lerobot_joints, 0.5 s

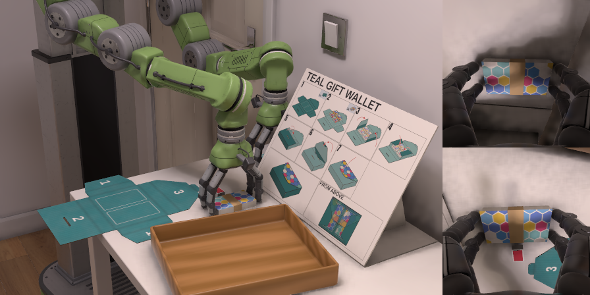R joints -14 35 30 21 147 105 -98, 632 -55 17, 0 0 -100, -18 -98 0, 102, tips 18 -60 148, 18 58 148, -18 58 148, -18 -58 148. L joints -2 7 25 77 127 139 33, 525 179 19, 0 0 -100, 11 99 0, 107, tips 18 62 147, 18 -61 147, -18 -61 147, -18 61 147. Torso joints 712. Base. Camera 1671 -930 747, -71 58 -41, 63 77 -1
{"right_j1.pos": -14.4, "right_j2.pos": 35.3, "right_j3.pos": 30.2, "right_j4.pos": 21.2, "right_j5.pos": 147.2, "right_j6.pos": 104.6, "right_j7.pos": -97.9, "right_grip.pos": 81, "right_thumb_x.pos": 18.4, "right_thumb_y.pos": -59.9, "right_thumb_z.pos": 147.6, "right_index_x.pos": 18.4, "right_index_y.pos": 57.9, "right_index_z.pos": 147.9, "right_middle_x.pos": -18.4, "right_middle_y.pos": 58.0, "right_middle_z.pos": 147.9, "right_ring_x.pos": -18.4, "right_ring_y.pos": -57.9, "right_ring_z.pos": 147.9, "left_j1.pos": -2.5, "left_j2.pos": 7.2, "left_j3.pos": 24.6, "left_j4.pos": 77.0, "left_j5.pos": 127.0, "left_j6.pos": 138.8, "left_j7.pos": 33.3, "left_grip.pos": 85, "left_thumb_x.pos": 18.4, "left_thumb_y.pos": 62.1, "left_thumb_z.pos": 146.5, "left_index_x.pos": 18.4, "left_index_y.pos": -61.1, "left_index_z.pos": 146.8, "left_middle_x.pos": -18.4, "left_middle_y.pos": -61.1, "left_middle_z.pos": 146.8, "left_ring_x.pos": -18.4, "left_ring_y.pos": 61.0, "left_ring_z.pos": 146.7, "t1.pos": 712.1, "forward.pos": 0.0, "left.pos": 0.0, "turn_left.pos": 0.0}

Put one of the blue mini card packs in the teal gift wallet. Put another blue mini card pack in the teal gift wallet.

{"right_j1.pos": -14.4, "right_j2.pos": 34.5, "right_j3.pos": 31.1, "right_j4.pos": 21.5, "right_j5.pos": 147.0, "right_j6.pos": 105.2, "right_j7.pos": -98.2, "right_grip.pos": 83, "right_thumb_x.pos": 18.4, "right_thumb_y.pos": -57.6, "right_thumb_z.pos": 146.8, "right_index_x.pos": 18.4, "right_index_y.pos": 60.1, "right_index_z.pos": 146.7, "right_middle_x.pos": -18.4, "right_middle_y.pos": 60.5, "right_middle_z.pos": 147.0, "right_ring_x.pos": -18.4, "right_ring_y.pos": -60.0, "right_ring_z.pos": 146.7, "left_j1.pos": -2.5, "left_j2.pos": 6.9, "left_j3.pos": 24.8, "left_j4.pos": 77.1, "left_j5.pos": 126.9, "left_j6.pos": 139.0, "left_j7.pos": 33.2, "left_grip.pos": 83, "left_thumb_x.pos": 18.4, "left_thumb_y.pos": 58.3, "left_thumb_z.pos": 146.4, "left_index_x.pos": 18.4, "left_index_y.pos": -59.7, "left_index_z.pos": 146.6, "left_middle_x.pos": -18.4, "left_middle_y.pos": -59.7, "left_middle_z.pos": 146.6, "left_ring_x.pos": -18.4, "left_ring_y.pos": 59.6, "left_ring_z.pos": 146.6, "t1.pos": 712.1, "forward.pos": 0.2, "left.pos": 0.1, "turn_left.pos": 0.0}
